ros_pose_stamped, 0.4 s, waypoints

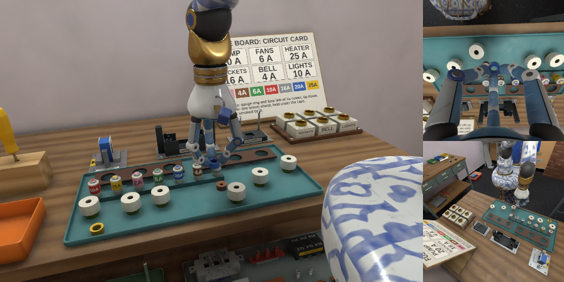R 368 270 106, -1 1 -100, 52 86 0, 15, tips 0 -18 146, 17 11 146, -7 4 145. Base. Camera -110 384 371, 88 -21 -43, -24 -97 -4
pose: {position: {x: 0.3676, y: 0.2702, z: 0.1057}, orientation: {x: -0.268, y: -0.963, z: -0.003, w: 0.005}}
gripper: {position: 0.0154}
thumb: {thumb_x: 0.0000, thumb_y: -0.0183, thumb_z: 0.1460}
index: {index_x: 0.0174, index_y: 0.0109, index_z: 0.1462}
middle: {middle_x: -0.0071, middle_y: 0.0042, middle_z: 0.1450}
base: {forward: 0.0000, left: 0.0000, turn_left: 0.000}

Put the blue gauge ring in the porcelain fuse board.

pose: {position: {x: 0.4426, y: 0.1998, z: 0.1257}, orientation: {x: -0.269, y: -0.963, z: 0.000, w: 0.005}}
gripper: {position: 0.0001}
thumb: {thumb_x: 0.0000, thumb_y: -0.0078, thumb_z: 0.1409}
index: {index_x: 0.0043, index_y: 0.0005, index_z: 0.1387}
middle: {middle_x: 0.0044, middle_y: -0.0009, middle_z: 0.1383}
base: {forward: 0.0004, left: -0.0005, turn_left: 0.000}
